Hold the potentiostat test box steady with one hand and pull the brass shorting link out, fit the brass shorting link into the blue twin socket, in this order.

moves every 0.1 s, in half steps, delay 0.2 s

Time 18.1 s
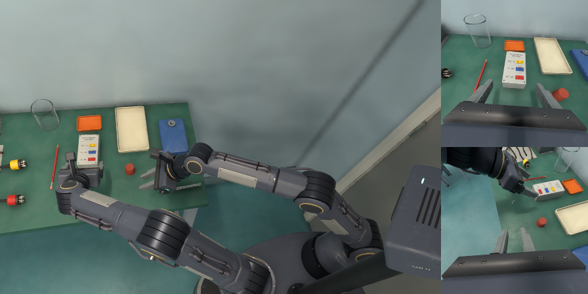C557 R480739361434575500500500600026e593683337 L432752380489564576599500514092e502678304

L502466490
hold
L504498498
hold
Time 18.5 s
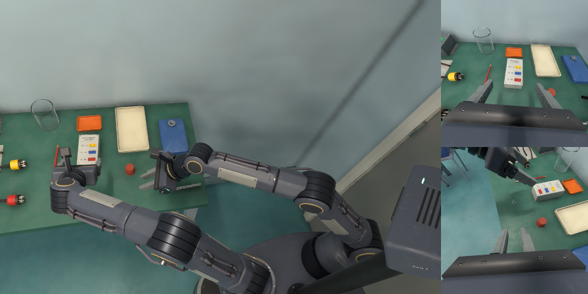C557 R480739361434575500500500600026e593683337 L433739376489564576599500514092e506674301

hold
hold
hold
hold
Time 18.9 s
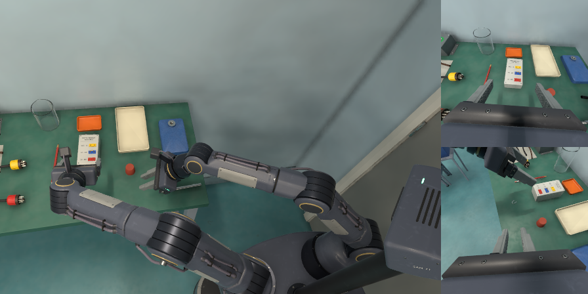C557 R480739361434575500500500600026e593683337 L433739376489564576599500514092e506674301

hold
hold
hold
hold
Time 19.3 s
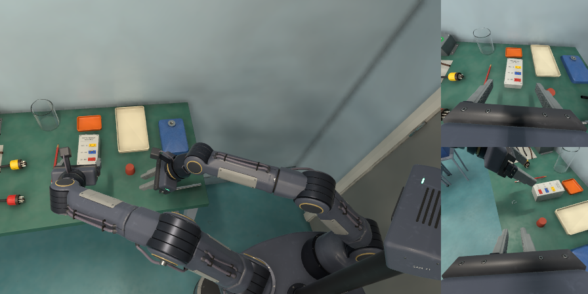C557 R480739361434575500500500600026e593683337 L433739376489564576599500514092e506674301

done
